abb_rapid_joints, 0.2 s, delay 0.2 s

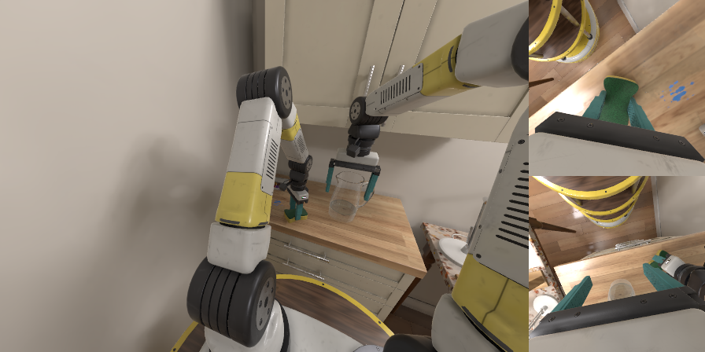R joints -23 16 0 104 -9 64 27, 513 -15 236, 0 0 -100, 0 100 0, 110. L joints 2 35 2 109 -17 37 -36, 577 164 23, 0 0 -100, 75 66 0, 46. Camera -53 37 578, 79 36 -49, 41 -91 0
T_ROB_R: MoveAbsJ [-22.7,15.8,-0.1,104.0,-9.4,64.1,26.9], vmax, fine, tool0;
T_ROB_R: g_MoveTo 110.0;
T_ROB_L: MoveAbsJ [1.9,35.0,2.1,108.7,-17.0,37.3,-35.6], vmax, fine, tool0;
T_ROB_L: g_MoveTo 46.0;

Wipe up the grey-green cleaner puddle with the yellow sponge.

T_ROB_L: MoveAbsJ [2.0,35.0,2.1,108.6,-16.9,37.5,-35.6], vmax, fine, tool0;
T_ROB_L: g_MoveTo 94.9;
